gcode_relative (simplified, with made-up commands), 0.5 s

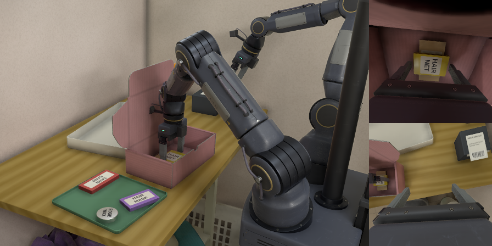R 450 -321 1080, 41 1 -91, 4 -100 0, 110. L 504 -3 874, 0 1 -100, 4 -100 -1, 98. Base. Camera -207 1039 1504, 50 -78 -38, -83 -55 4

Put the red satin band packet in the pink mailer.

T2 G91 G1 X-8.0 Y55.6 Z69.0 A-0.2 B-0.2 C-15.5 S92.5
